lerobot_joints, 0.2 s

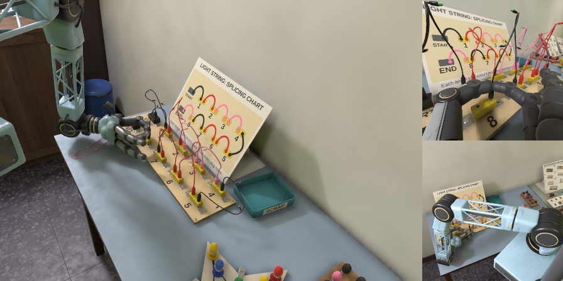R joints -24 89 9 89 85 -98 87, 674 56 71, 47 -88 -2, -88 -47 -1, 0, tips 0 -12 160, 30 104 172, 0 8 162, -30 104 171. Torso joints 702. Base. Camera -15 -559 751, 70 36 -61, 52 -85 9
{"j1.pos": -23.7, "j2.pos": 89.0, "j3.pos": 9.1, "j4.pos": 88.5, "j5.pos": 85.4, "j6.pos": -97.8, "j7.pos": 87.4, "grip.pos": 0, "thumb_x.pos": 0.0, "thumb_y.pos": -11.5, "thumb_z.pos": 159.8, "index_x.pos": 30.3, "index_y.pos": 104.0, "index_z.pos": 171.8, "middle_x.pos": 0.0, "middle_y.pos": 7.9, "middle_z.pos": 162.0, "ring_x.pos": -30.3, "ring_y.pos": 104.0, "ring_z.pos": 171.2, "t1.pos": 702.5, "forward.pos": 0.0, "left.pos": 0.0, "turn_left.pos": 0.0}

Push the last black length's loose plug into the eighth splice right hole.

{"j1.pos": -23.8, "j2.pos": 88.6, "j3.pos": 9.5, "j4.pos": 89.1, "j5.pos": 85.6, "j6.pos": -97.6, "j7.pos": 87.2, "grip.pos": 0, "thumb_x.pos": 0.0, "thumb_y.pos": -1.5, "thumb_z.pos": 152.8, "index_x.pos": 30.3, "index_y.pos": 105.0, "index_z.pos": 170.8, "middle_x.pos": 0.0, "middle_y.pos": -7.1, "middle_z.pos": 152.0, "ring_x.pos": -30.3, "ring_y.pos": 104.2, "ring_z.pos": 171.0, "t1.pos": 702.4, "forward.pos": 0.0, "left.pos": 0.0, "turn_left.pos": 0.0}
